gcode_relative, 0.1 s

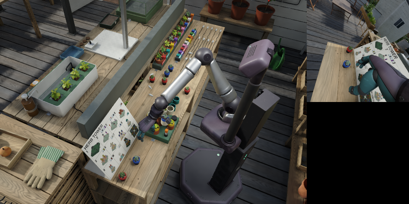R 286 481 197, -2 -1 -100, 7 100 -1, 68, tips 15 5 125, 24 89 126, 6 88 126, -10 40 66, -21 39 60. Base. Camera -344 1018 1461, 48 -44 -75, -65 -76 3

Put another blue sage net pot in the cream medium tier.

G91 G1 X-3.0 Y16.2 Z-15.7 A-0.1 B-0.3 C-1.6 S68.5
